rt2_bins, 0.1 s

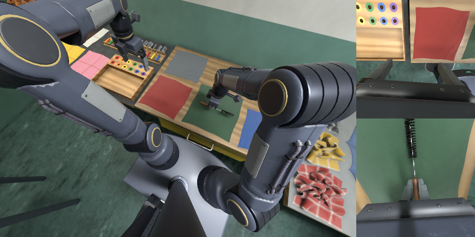R 412 36 866, 0 0 -100, -100 -6 0, 13. L 325 428 1054, 0 0 -100, 0 -100 0, 110. Base. Head 30 66. Camera 23 31 1464, 35 20 -92, 50 -87 0

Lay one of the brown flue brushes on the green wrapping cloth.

0 128 128 122 128 128 128 232 128 128 128 128 128 128 0 128 128 128 128 128
